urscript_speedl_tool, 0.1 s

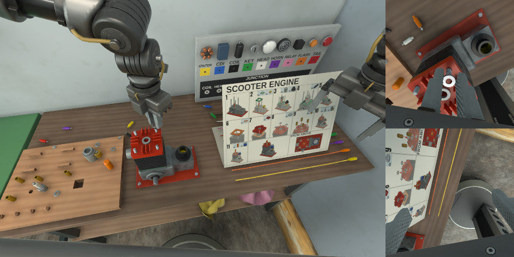R 358 341 287, 0 100 0, 62 0 -79, 110. L -111 407 339, -1 100 0, 82 0 -57, 18. Base. Camera 607, 0 79 61, 100 0 0

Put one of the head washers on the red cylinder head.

speedl(in_tool([0.000, 0.000, 0.000, 0.00, 0.00, 0.00]), a=5) # right
rq_move(0) # right
speedl(in_tool([0.002, 0.000, 0.006, 0.00, 0.00, 0.00]), a=5) # left
rq_move(224) # left
set_base([0.000, 0.000, 0.00])
